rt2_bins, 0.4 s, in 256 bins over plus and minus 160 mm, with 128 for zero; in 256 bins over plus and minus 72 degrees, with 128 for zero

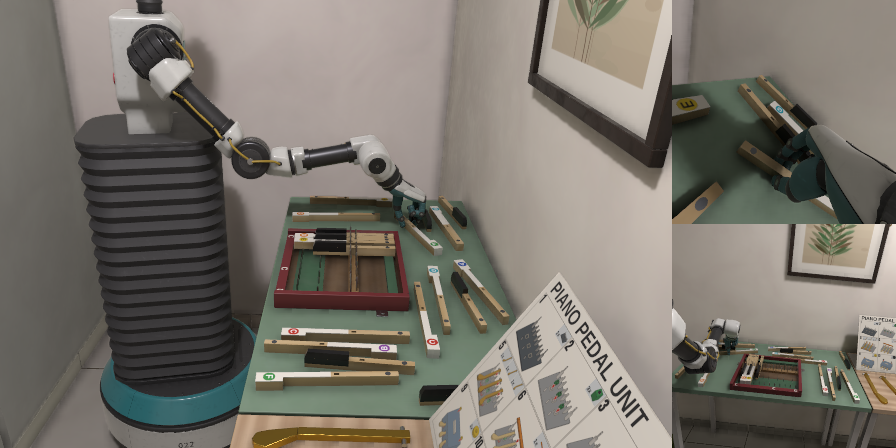R 645 -300 18, 4 0 -100, 99 14 4, 9, tips 15 34 125, 24 58 126, 7 58 126, -10 40 66, -22 39 59. Base. Camera 176 -1667 665, 18 89 -42, 98 -19 2

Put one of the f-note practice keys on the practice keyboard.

0 128 129 132 128 128 128 255 128 135 125 127 124 126 127 125 126 128 128 125 129 129 125 128 128 128
